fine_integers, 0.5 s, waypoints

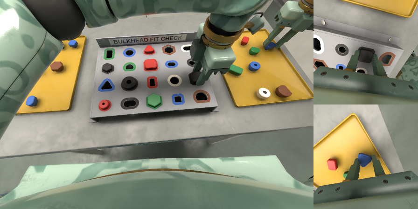R 573 -454 29, 0 1 -100, -26 -97 -1, 33. L 412 -134 60, 0 1 -100, -100 -7 0, 35. Base. Head -2 66. Camera 191 -2 357, 41 -2 -91, -4 -100 0
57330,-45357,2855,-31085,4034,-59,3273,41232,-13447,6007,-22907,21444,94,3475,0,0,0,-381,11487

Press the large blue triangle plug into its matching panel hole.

57365,-45459,2678,-31106,4026,-92,2295,41191,-13466,6351,-22910,21447,105,4475,2,-1,1,-383,11485
